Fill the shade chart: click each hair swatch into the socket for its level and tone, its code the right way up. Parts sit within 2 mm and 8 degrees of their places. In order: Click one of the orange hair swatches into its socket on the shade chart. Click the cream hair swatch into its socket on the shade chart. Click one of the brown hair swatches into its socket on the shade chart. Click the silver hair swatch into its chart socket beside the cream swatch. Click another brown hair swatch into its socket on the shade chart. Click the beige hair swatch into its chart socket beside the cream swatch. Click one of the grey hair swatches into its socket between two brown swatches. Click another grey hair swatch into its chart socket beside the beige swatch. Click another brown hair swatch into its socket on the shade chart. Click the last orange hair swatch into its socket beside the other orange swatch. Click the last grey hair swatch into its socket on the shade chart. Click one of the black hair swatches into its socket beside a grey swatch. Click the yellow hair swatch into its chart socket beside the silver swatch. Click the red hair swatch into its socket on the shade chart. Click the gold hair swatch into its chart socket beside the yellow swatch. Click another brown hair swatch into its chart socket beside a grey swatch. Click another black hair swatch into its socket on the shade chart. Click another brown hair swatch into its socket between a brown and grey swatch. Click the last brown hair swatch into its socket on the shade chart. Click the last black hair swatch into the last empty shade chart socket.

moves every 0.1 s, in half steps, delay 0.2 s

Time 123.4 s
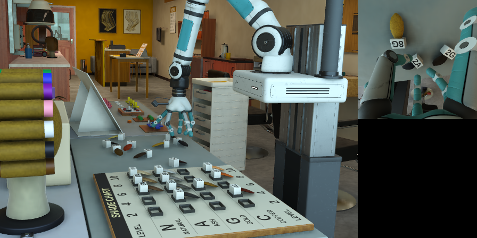C511 R503596692500600500573500568045t500469646i613464629m518525647r482525647l387463629e533438673

R502514501t500501501m499498500r501499500
R503522500t500504501m497496500r503496500
R503524500t500507500m497496500r505493500
R503520500m497495500r503496500
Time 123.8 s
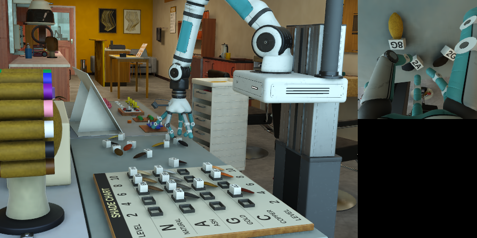C511 R503599692500600500573500568043t500470647i613464629m517523647r483524647l387463629e531440674

R502510501t500506500m497495500r503496500
R500504500t500501500m499499500r500499500
Rt500511494i497501502m494491495r507491495l502500501
Rt500522486i494502505m488483488r512483488l504501504
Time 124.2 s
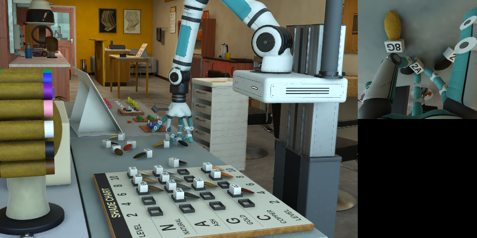C511 R503602692500600500573500568032t500477647i613464629m514520647r486519647l387463629e529442675

R503498500t500525484i494502505m486480486r515480486l506502505
R503492500t500524484i494502505m486480486r514480486l506502505
R501482498t500519489i494502505m489484490r510484490l506502505
R502468494500498500500i494502504m489485490l506502505
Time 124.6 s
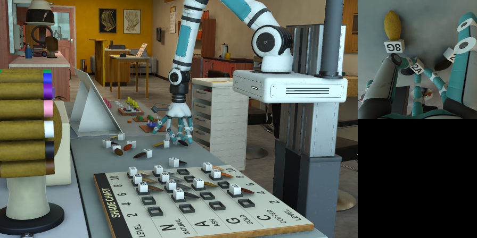C511 R503602692500600500573500568027t500479645i607466634m514518646r489518645l393465634e529442675

R503454487i494502504m488485490l506502504
R504448468500494500500i493502504l506502504
R504450445500490500500i493502504l505502503
R505462415500486500500i493502504l506502504
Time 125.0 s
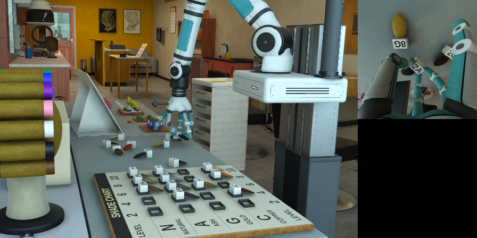C511 R503593689500600500572500570028t500479645i599468639m513518646r488518645l400467640e534435670

R503476394500482500500i494502503l506502503
R505490382498480499500t500521488i495502503m488483489r510483490
R507496376498480499500t500523485i496501502m486481486r511480487l503501501
R507500374500480500500t500526482m485479484r513478485l504501502
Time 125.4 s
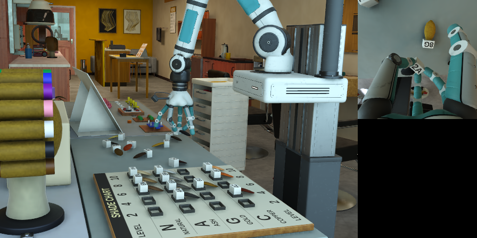C511 R504588668500600501562500578028t500479645i592470644m513518646r488518645l407470643e537429656

R505500375499478502500t500527481m484478483r514477484
R505500375497478500500t500527482
R507500374497478500500
R505500375497480500500
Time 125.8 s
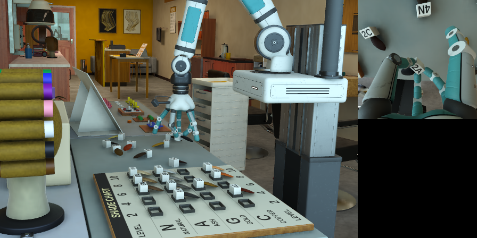C511 R505588641500600501549499587027t500479645i590471645m513518646r488518645l410471645e536428641

R505498375498480499500
R505498375498478499500
R505500375497478500500
R505500375497480500500
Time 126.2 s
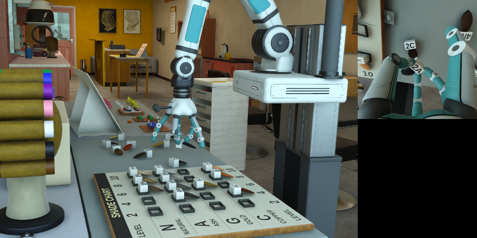C511 R506588614500600501535499594027t500479645i590471645m513518646r488518645l411471645e538429624

R505500375497480500500
R504498374497478500500
R504498377498478499500
R504498377498480499500
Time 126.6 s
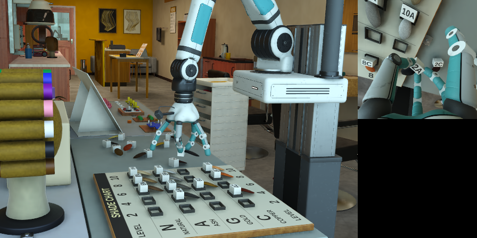C511 R507588587499600501520499598027t500479645i590471645m513518646r488518645l411471645e540432610

R505500375498480499500
R505500375497478500500
R504498377497478500500
R504498377498480499500
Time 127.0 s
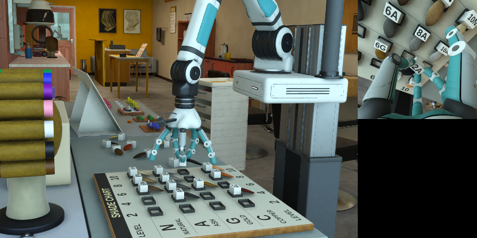C511 R508588560500600501504499600027t500479645i590471645m513518646r488518645l411471645e543437597

R504498377498480499500t500524484m486480485r512479485
R506498378497478500500t500519489i498501501m489484489r509483489l502501500
R507498379497478500500t500521487i499501501m488482488r510481488l501501500
R506502384499480502500t500520488m488484489r510483489
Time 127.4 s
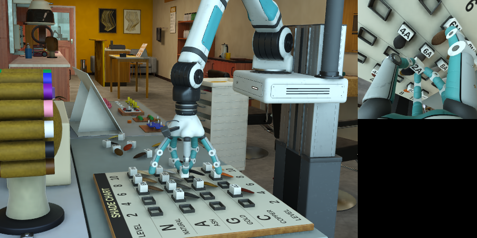C511 R509588530500600500486500599027t500479645i589471645m513518646r488518645l412471646e545445585

R504508390500482500500t500519489m489485490r509484490l499500500
R504514410498484499500t500520488m488484489r510483489
R503520434497488500500
R502520461497494500500t500523486m487481487r511481487
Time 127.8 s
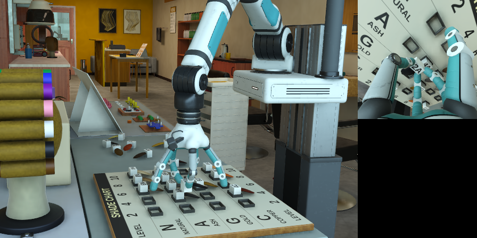C511 R509590509500600501475499597027t500479645i589472646m513518646r488518645l411471645e546457574

R502516484t500519489m489485490r509484490
R502508497499498502500
R502504501
hold
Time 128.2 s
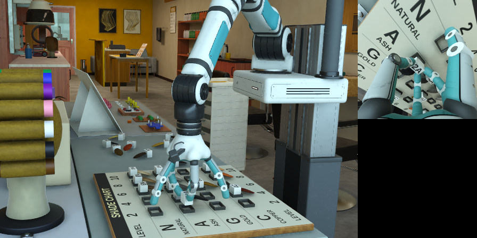C511 R509594504500600500472499596027t500479645i589472646m513518646r488518645l411471645e546463571

R500498503498500499500
hold
hold
hold
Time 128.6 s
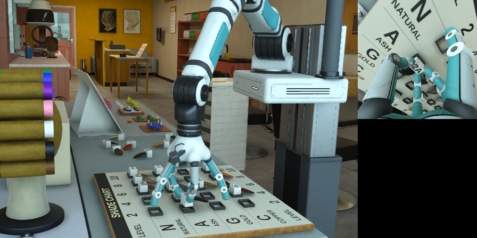C511 R509594504500600500471500596027t500479645i589472646m513518646r488518645l411471645e546463571

hold
hold
R502496504
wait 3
R504504505500508500500
R505508506500516500500
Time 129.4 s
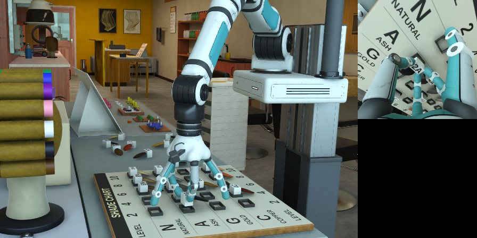C511 R509594504500600500471500596027t500479645i589472646m513518646r488518645l411471645e546463571

R505510504500512500500
R503510502
R502512501
R500514503
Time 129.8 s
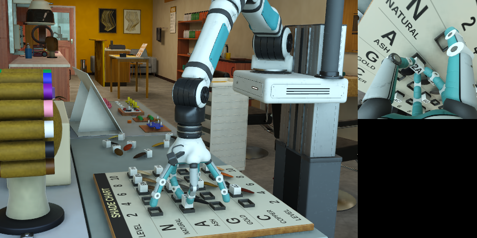C511 R510596504500600500479500598027t500479645i589472646m513518646r488518645l411471645e546464570

R502518504i500499500m490484490
R502520504t500520488m489483489r509482489
R502528504t501523485m488481487r511480487
R502534504t500526483m485480486r514480486
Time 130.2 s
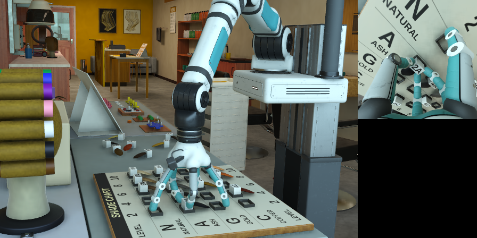C511 R510598504500600500479500598027t500479645i589471646m513518645r488517645l411471645e545466570

R502536504t500527482m485479485r515479485
hold
R504524505
R504512505
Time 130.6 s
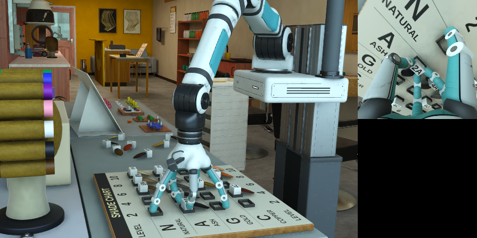C511 R510599504499600499479501598026t500480644i589471646m512519644r488517644l411471645e545467569

R502504507
R502496507
R502494504
R502494504
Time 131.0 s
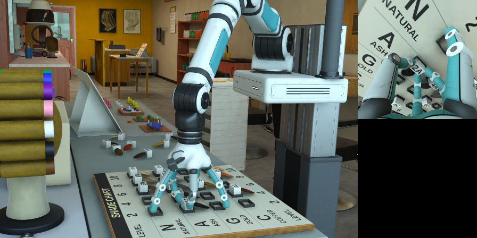C511 R510599504500600500479500598027t500480644i589471646m513519645r488517645l411471645e545466570

hold
R502494504
hold
hold
Rt500515492m492489493r508489493
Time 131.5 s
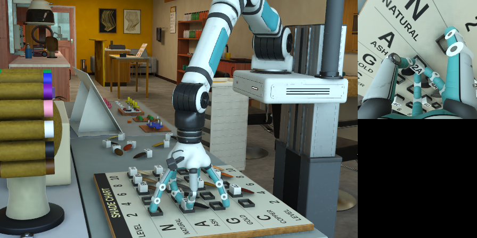C511 R510598504500600500479500598027t500479645i589471646m513518645r488517645l411471645e545465570

R502496504t500501500m499500500r501500500
Rt500499500m500501500r500501500
R502496504
R503492502t500500499m500500499r500500499
R502486504m501501500r499501500
R499474512t500498499m502502500r498502500
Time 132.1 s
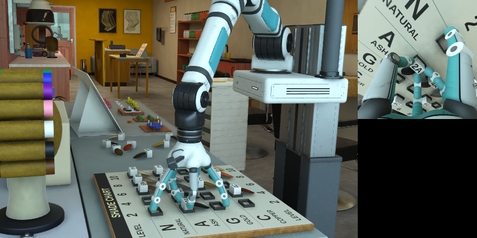C511 R510598504500600500479500598031t500476645i589471646m514520645r487519645l411471645e545465570

R493466522t500500499m501501500r499501500
R487460546500502500500t500498499i502500499m502502500r498503500l498499499
R479462570500504500500t500497501i513496493m502503501r497504501l488496493
R469472595500506500500t500495502i518494489m503503501r496504501l484495491
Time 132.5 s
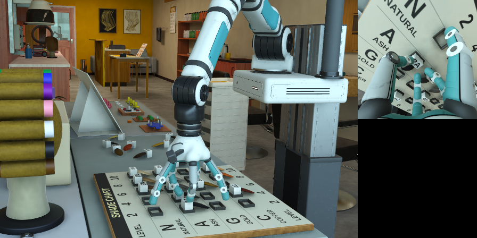C511 R509593507500600500479500598034t500475644i589471646m515521645r486520645l411471645e545458574

R464482612500506500500i517495488m502503501r497503501l484495490
R461492622502506501500t500497501i512496491l487496490
R462496625502506501500i508498493r499502500l491497493
R462498625500506500500l494498495
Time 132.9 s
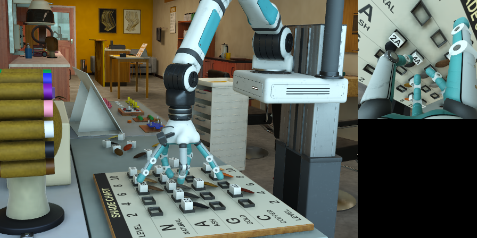C511 R502588528500600499483501599043t500470646i606465635m518524646r482524646l395466636e542448585

R462498625500506500500
R461498626502506501500l499499499
R462498625502506501500
R462498625502506501500
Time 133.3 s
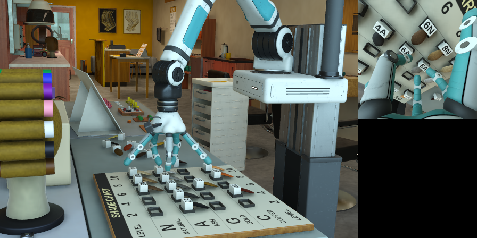C511 R493588555500600499487501599046t500469646i612464630m518525646r482525646l388464630e536441598

R460498623501506498500
R460498623501506498500
R461498626502506501500
R462498625502506501500
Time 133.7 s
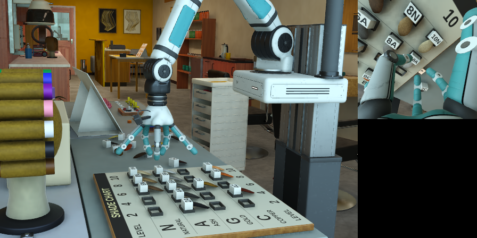C511 R484588581501600499492501600046t500469646i612464630m518525646r482525646l388463629e530438611

R462498625502506501500
R460498623502506501500
R460498623502506501500
R461498626502506501500
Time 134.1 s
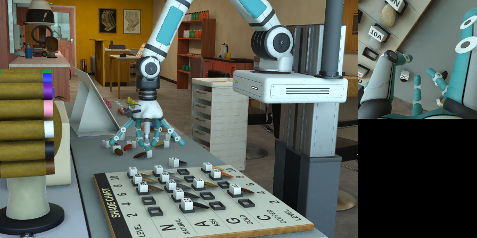C511 R476588608500600500496501600046t500469646i612464630m518525646r482525646l388463629e526438625

R461500626500506500500
R462500625500506500500
R460498623502506501500
R460498623502506501500
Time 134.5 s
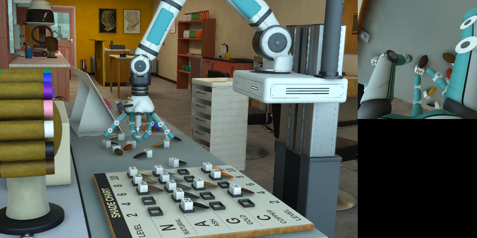C511 R466588637500600499501501600046t500469646i612464630m518525646r482525646l388463629e522440639

R460498623503506500500
R460498623503506500500
R461498622502506501500
R463498623502508501500
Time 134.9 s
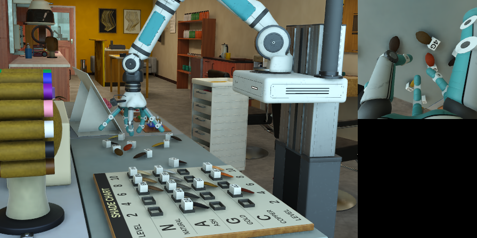C511 R458587661500600500505500600046t500469646i612464630m518525646r482526646l388463629e518444653

R461500622502508501500
R461506619500506500500
R464512612500504500500
R473520590502504501500
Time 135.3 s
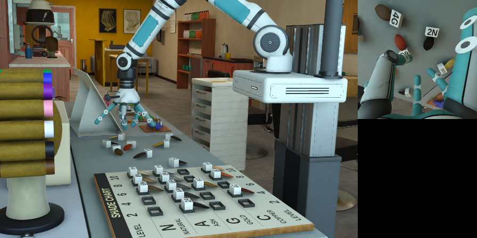C511 R450588687500600500510500599046t500469646i612464630m518525646r482526646l388463629e515452666

R481526567
R488526539502502501500
R494522518
R499514504
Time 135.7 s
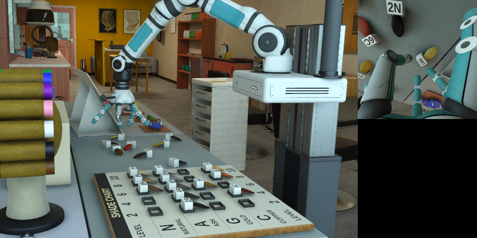C511 R444593705500600499513501599046t500469646i612464630m518525646r482526646l388463629e512462674

R503506500
hold
hold
hold
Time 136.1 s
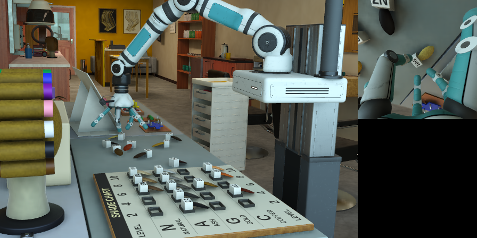C511 R443596706500600500513500599046t500469646i612464630m518525646r482526646l388463629e512464675

hold
R501498498
R501498496
hold
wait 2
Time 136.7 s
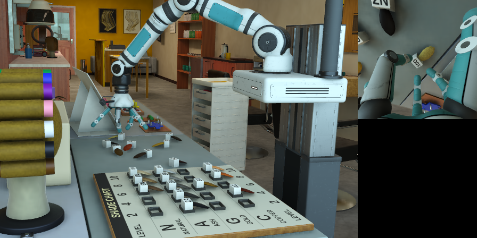C511 R443596706500600500513500599046t500469646i612464630m518525646r482526646l388463629e511464674

R503506500
R503514500500502500500t500501500m499499500r500499500
R501522498t500505500m497496500r502496500
R501524498t500508500m495493500r504494500
R503518500t500504500m497496500r506492500
